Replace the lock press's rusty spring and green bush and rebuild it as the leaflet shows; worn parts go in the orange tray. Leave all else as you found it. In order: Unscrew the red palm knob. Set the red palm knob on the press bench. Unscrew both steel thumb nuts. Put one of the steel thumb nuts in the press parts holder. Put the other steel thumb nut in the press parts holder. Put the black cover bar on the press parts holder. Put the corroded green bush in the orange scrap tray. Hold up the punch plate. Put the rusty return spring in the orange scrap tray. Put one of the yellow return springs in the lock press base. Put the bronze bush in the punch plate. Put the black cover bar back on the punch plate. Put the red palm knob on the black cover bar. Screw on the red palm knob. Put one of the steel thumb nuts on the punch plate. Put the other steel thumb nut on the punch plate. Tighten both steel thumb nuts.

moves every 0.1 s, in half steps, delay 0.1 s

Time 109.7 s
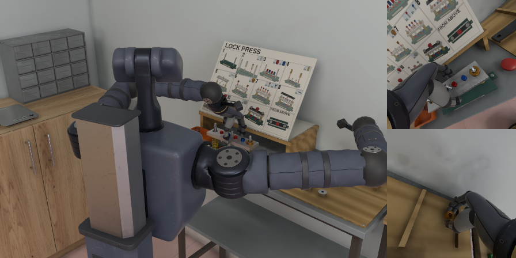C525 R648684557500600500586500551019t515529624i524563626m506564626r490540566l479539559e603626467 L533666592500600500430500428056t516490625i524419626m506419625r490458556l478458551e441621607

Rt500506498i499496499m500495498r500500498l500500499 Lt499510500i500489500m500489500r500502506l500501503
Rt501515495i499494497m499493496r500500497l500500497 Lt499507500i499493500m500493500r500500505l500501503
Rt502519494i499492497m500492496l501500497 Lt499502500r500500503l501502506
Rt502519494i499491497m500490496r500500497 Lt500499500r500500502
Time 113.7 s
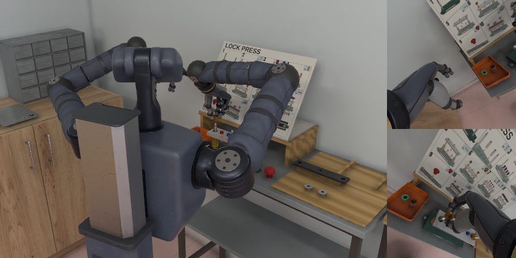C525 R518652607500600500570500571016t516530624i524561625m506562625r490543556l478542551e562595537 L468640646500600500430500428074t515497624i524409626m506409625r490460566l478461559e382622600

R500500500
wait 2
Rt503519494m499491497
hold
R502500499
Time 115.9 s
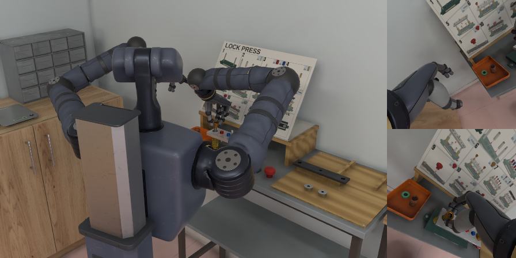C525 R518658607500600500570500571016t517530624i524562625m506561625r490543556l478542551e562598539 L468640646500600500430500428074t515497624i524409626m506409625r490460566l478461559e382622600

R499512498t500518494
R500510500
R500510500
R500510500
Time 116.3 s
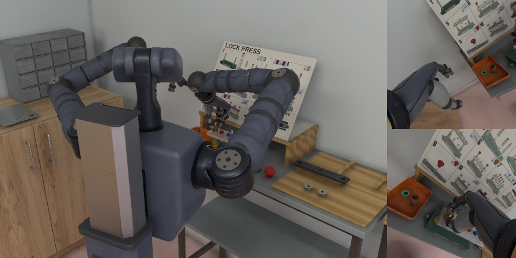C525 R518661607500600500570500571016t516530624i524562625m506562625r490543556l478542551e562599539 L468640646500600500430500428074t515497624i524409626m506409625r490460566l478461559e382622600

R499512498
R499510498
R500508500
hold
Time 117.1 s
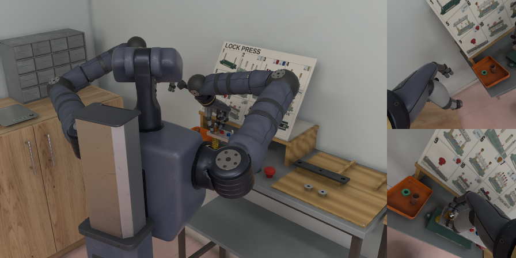C525 R518663607500600500570500571017t516530624i524562625m505562625r490543556l478542551e562600540 L468640646500600500430500428074t515497624i524409626m506409625r490460566l478461559e382622600

Rt500498500i500503500m500503500
R499490498t500497500i500504500m500504500
R499478498t500493500i500508500m500509500r500499502l500499501
R502464499t500485500i500515500m500516500r500498504
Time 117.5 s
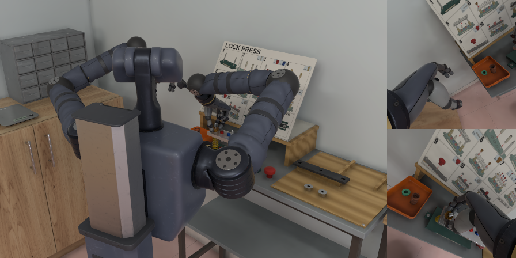C525 R518662607500600500570500571023t516527624i524566625m505565626r490543556l478542551e562600540 L468640646500600500430500428074t515497624i524409626m506409625r490460566l478461559e382622600

R505456496t499487500r500499503l501498505
R517454487m501509500r500499506l501499504
R532456474
R552468456r500500504l500500502
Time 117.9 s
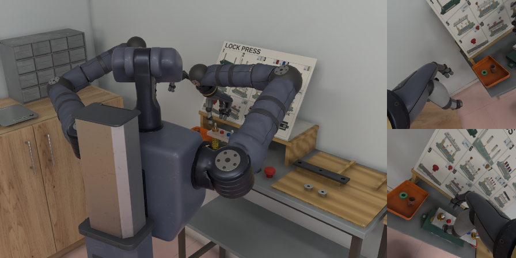C525 R520653605500600500570500571051t515514624i524580625m506580626r490541561l479540556e564596536 L468640646500600500430500428074t515497624i524409626m506409625r490460566l478461559e382622600

R569484443r500500502l500500502
R579494433r500500502
R584502430l500500502
R583504428e568510412
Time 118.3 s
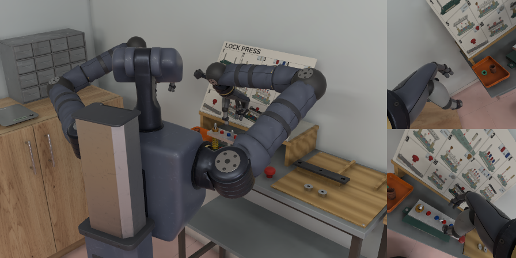C525 R535649593500600500570500571052t515513624i524580625m506581626r490541565l478540558e577594524 L468640646500600500430500428074t515497624i524409626m506409625r490460566l478461559e382622600

R583504428r500499501e563514407
R581508429l501500501e559524404
R583512428e555534401
R584520430e548542399
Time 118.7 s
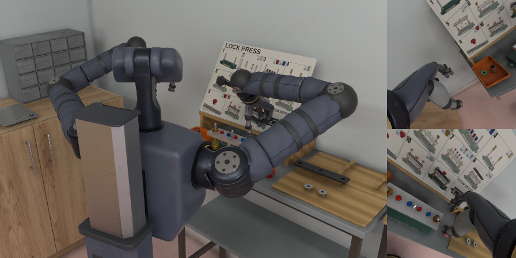C525 R553651577500600501570500571052t515513624i524580625m506581626r490540566l479539559e591598503 L468640646500600500430500428074t515497624i524409626m506409625r490460566l478461559e382622600

R582526430e540548395
R580530431e531554393
R579530433
R578532438
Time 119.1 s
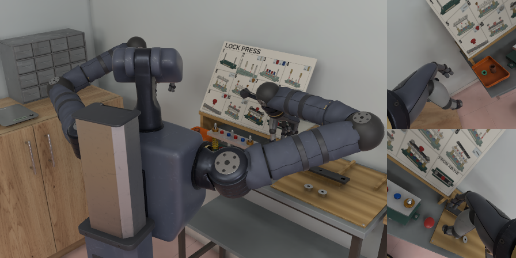C525 R571657561500600500570500571052t515513624i524580625m506581626r490540566l479539559e600609480 L468640646500600500430500428074t515497624i524409626m506409625r490460566l478461559e382622600

R580532446
R580528468
R581524493
R576520518
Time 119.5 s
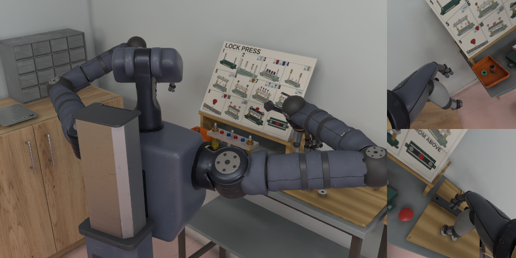C525 R588663552500600500570500572052t515513624i524580625m506581626r490540566l479539559e601622460 L468640645500600500430500428074t515497624i524409626m506409625r490460566l478461559e382622600

R567516530
R553514531
R541516526
R525516516e501494510
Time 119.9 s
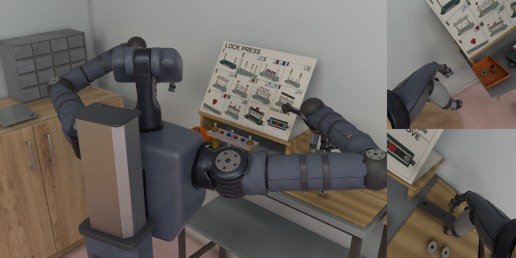C525 R602667558500600500570501571052t515513624i524580625m506581626r490540566l479539559e601624460 L468640646500600500430500428074t515497624i524409626m506409625r490460566l478461559e382622600

R512516507
hold
R500502500
hold
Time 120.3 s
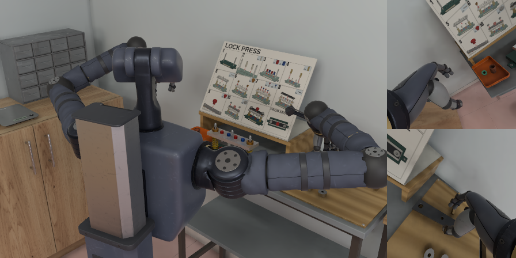C525 R604669559500600500570500571052t515513624i524580625m506581626r490540566l479539559e602624461 L468640646500600500430500428074t515497624i524409626m506409625r490460566l478461559e382622600

hold
R500508500
R500520500500498500500
R500532500
R500538500500498500500
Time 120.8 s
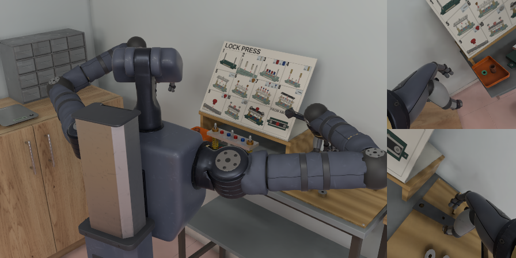C525 R604672559500600500569500572052t515513624i524580625m506581626r490540566l479539559e602624461 L468640646500600500430500428074t515497624i524409626m506409625r490460566l478461559e382622600

R498540499
R499536498
R500526500
R500516500
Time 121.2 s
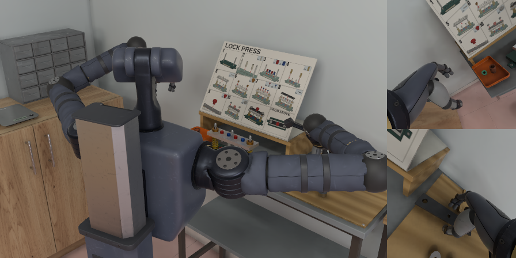C525 R604680559500600500569500572052t515513624i524580625m506581626r490540566l479539559e602626461 L468640646500600500430500428074t515497624i524409626m506409625r490460566l478461559e382622600

R500508500
hold
hold
Rt500505500i500496500m500495500
Rt500512500i500488500m500487500
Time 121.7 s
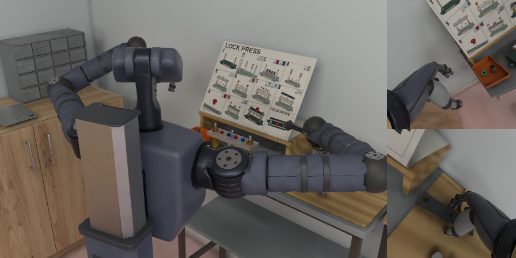C525 R604682559500600500569500572052t515513624i524580625m506581626r490540566l479539559e602627461 L468640646500600500430500428074t515497624i524409626m506409625r490460566l478461559e382622600

Rt500512500i500488500
Rt500511500i500488500m500487499
Rt500503500i499499499m500498499
Rt501508498i499495498m500495497r500500499l500500499
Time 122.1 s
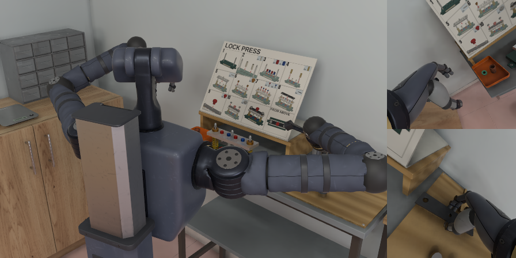C525 R604682559500600500569500572032t515522625i525570626m507570626r490540566l479539559e602627461 L468640646500600500430500428074t515497624i524409626m506409625r490460566l478461559e382622600

Rt502519495i498490497m499490496r500500497l500500497
Rt503527491i498485496m499486494
Rm499486495r500500497
R499488498t502526492i498484496m499485495r500500497l501500498
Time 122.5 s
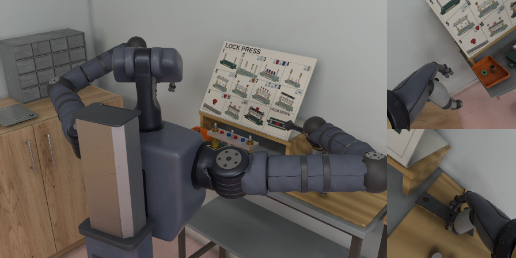C525 R604682559500600500569500572030t515524624i524570625m506569625r490540563l479540557e602627461 L468640646500600500430500428074t515497624i524409626m506409625r490460566l478461559e382622600

R498476499l501501498
R498458499r500500497l501501498
R494444495t502527491m500486495r500500497l500500498
R487432483
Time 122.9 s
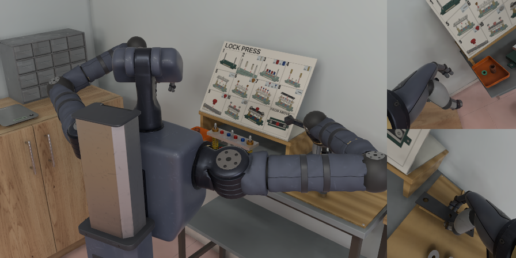C525 R604676559500600500569500572030t515523624i523569625m506569625r490540560l479540554e602626461 L468640646500600500430500428074t515497624i524409626m506409625r490460566l478461559e382622600

R475430470i499485496r500501497l500500498
R462440463
R450452463
R435458477i498486496r499501499l500501499e498480499
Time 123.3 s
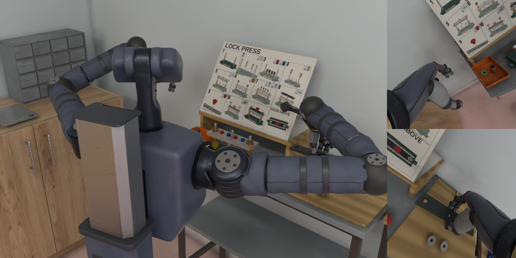C525 R598662552500600500569500572030t515523624i524568625m506569625r491541557l479540552e601625457 L468640646500600500430500428074t515497624i524409626m506409625r490460566l478461559e382622600

R422462498
R412464519
R408468535r500502499l500501499
R408472548
